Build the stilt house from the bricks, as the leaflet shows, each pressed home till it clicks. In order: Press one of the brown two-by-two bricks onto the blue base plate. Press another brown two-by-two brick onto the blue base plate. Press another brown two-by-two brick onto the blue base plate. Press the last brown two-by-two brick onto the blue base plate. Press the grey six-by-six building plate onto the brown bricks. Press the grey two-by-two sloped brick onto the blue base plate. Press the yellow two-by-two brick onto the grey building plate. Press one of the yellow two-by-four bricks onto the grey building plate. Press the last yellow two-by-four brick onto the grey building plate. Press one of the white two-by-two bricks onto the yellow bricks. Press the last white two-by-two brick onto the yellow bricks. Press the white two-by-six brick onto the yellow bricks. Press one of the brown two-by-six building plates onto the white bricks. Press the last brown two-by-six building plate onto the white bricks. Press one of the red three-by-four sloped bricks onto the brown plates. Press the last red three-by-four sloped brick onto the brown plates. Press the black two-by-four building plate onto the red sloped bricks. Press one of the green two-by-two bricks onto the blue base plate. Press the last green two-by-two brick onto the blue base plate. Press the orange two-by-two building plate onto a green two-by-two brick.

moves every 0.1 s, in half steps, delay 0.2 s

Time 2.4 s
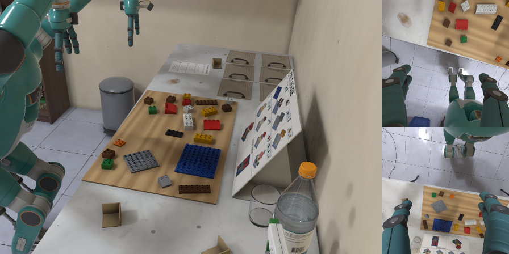C531 R413596504500600501496499600126t500425646i512574647m488574647e402568436 L446608598500600499504499400126t500575645i512426647m488426647e397573649

hold
R500494500e510504503 L500494500e506506501
R498482500e527508509 L498480500e517512504
R498466500500500498500e535502513 L498466500e522508502
R500452500e528488515 L500452500500500498500e522498498
R500446500e507468511 L500446500e521492494
R498454500e496460504 L498452500e515484492
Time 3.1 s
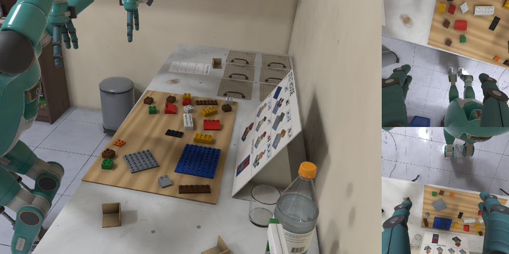C531 R412589504501600501496499600126t500425646i512574647m488574647e407568439 L446601598501600499504499400126t500575645i512426647m488426647e400574649

R498458500e492458499 L498458500e510478495
R500458500e492456499 L500458500e503468494
R502458500e492458499 L502460500e500462496
R502462500e496462498 L502464500e498460496
R502474500e496466496 L502476500500500502500e496464498
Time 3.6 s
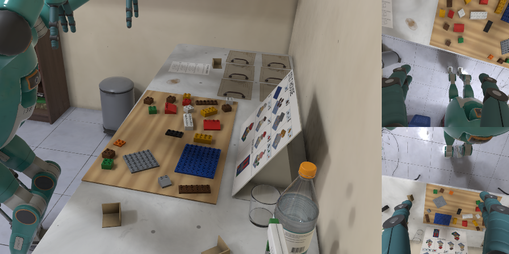C531 R412576504501600501496499600126t500425646i512574647m488574647e406556439 L446587598501600499504499400126t500575645i512426647m488426647e403566648

R504490500500500502500 L502492500
R504500500 L502502500
hold
hold
hold
